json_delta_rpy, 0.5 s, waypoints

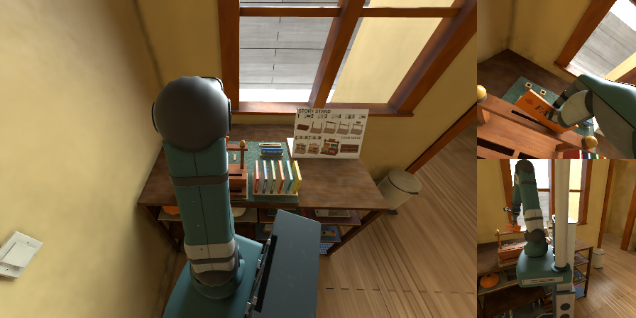R 286 -459 323, 18 4 -98, 16 -99 -1, 0, tips 16 37 124, 16 53 126, 6 45 63. Base. Head -70 47. Camera -33 98 843, 23 -64 -73, -94 -34 0

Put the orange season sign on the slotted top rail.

{"arm": {"position": {"x": -1.2, "y": 7.8, "z": -11.7}, "rotation": {"roll": -5.4, "pitch": -1.3, "yaw": 1.3}, "thumb": {"thumb_x": 1.2, "thumb_y": 8.9, "thumb_z": -2.9}, "index": {"index_x": 1.5, "index_y": -9.9, "index_z": -3.9}}, "base": {"forward": -0.1, "left": 0.0, "turn_left": 0.0}}
